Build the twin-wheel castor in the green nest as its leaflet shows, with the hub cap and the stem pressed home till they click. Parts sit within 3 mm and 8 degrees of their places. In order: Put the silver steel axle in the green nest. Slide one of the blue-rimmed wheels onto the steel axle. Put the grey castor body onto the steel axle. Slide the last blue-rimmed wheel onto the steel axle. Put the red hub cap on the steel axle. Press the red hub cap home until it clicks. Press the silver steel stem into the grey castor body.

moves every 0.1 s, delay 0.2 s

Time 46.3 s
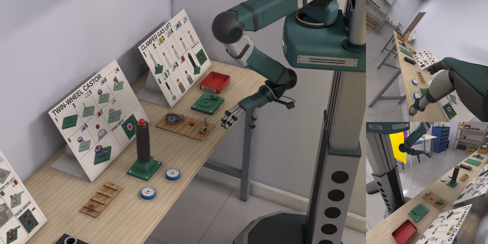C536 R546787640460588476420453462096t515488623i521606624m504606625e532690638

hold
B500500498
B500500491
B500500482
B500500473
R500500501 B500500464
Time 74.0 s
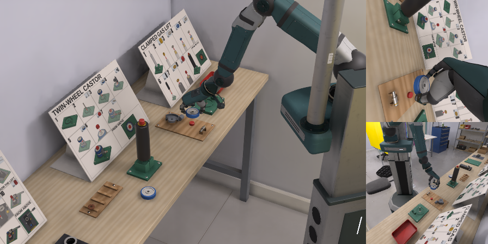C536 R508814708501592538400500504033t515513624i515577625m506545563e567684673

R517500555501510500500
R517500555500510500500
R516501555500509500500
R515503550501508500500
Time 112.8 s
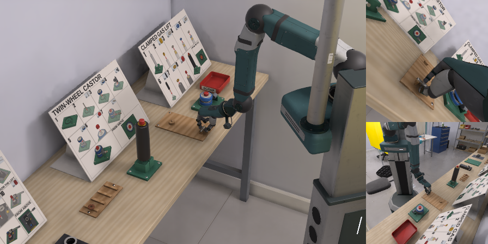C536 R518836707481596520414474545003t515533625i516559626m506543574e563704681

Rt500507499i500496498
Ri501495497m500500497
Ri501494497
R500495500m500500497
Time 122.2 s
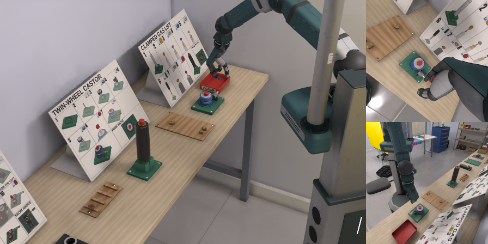C536 R539806757546588485423548542014t515527624i515567625m506543574e584695699

done
